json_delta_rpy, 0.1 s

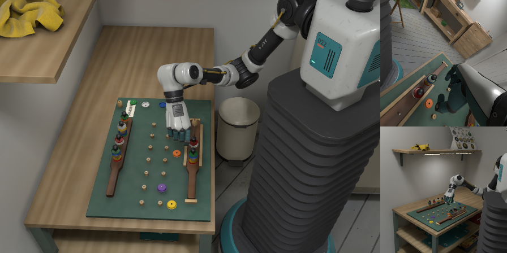R 399 -219 123, -1 0 -100, 33 94 0, 24, tips 17 19 106, 16 74 108, 7 43 74, -10 40 66, -22 39 59. Base. Camera 837 522 1048, -37 -60 -71, -85 53 0

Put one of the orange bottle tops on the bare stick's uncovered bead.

{"arm": {"position": {"x": 2.1, "y": -6.2, "z": -17.4}}}
